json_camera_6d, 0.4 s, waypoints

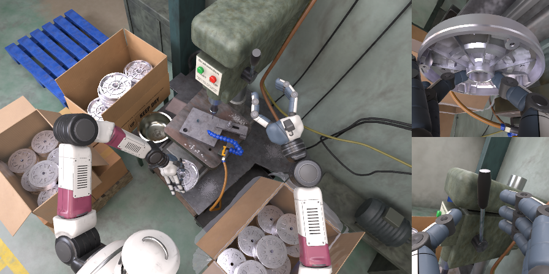R 166 -120 778, -36 -91 20, 90 -39 -18, 50, tips 0 -34 145, 23 34 146, 0 33 147, -23 33 147. L -108 168 1298, 44 46 77, 13 -88 46, 29, tips 0 24 144, 23 -89 140, 0 -23 146, -23 -78 145. Camera 1403, 6 -45 -89
{"right": {"position": [0.166, -0.120, 0.778], "rotation": [-0.243, -0.112, -0.964, 0.901, -0.393, -0.182], "gripper": 0.050, "thumb": [0.000, -0.034, 0.145], "index": [0.023, 0.034, 0.146], "middle": [0.000, 0.033, 0.147], "ring": [-0.023, 0.033, 0.147]}, "left": {"position": [-0.108, 0.168, 1.298], "rotation": [-0.890, 0.100, 0.446, 0.129, -0.881, 0.456], "gripper": 0.029, "thumb": [0.000, 0.024, 0.144], "index": [0.023, -0.089, 0.140], "middle": [0.000, -0.023, 0.146], "ring": [-0.023, -0.078, 0.145]}}

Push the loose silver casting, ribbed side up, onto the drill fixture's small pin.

{"right": {"position": [0.166, -0.120, 0.778], "rotation": [-0.243, -0.113, -0.963, 0.902, -0.392, -0.182], "gripper": 0.050, "thumb": [0.000, -0.034, 0.145], "index": [0.023, 0.033, 0.146], "middle": [0.000, 0.033, 0.147], "ring": [-0.023, 0.033, 0.147]}, "left": {"position": [-0.128, 0.100, 1.253], "rotation": [-0.899, 0.163, 0.406, 0.048, -0.886, 0.460], "gripper": 0.014, "thumb": [0.000, -0.008, 0.129], "index": [0.023, -0.089, 0.140], "middle": [0.000, 0.024, 0.118], "ring": [-0.023, -0.078, 0.145]}}
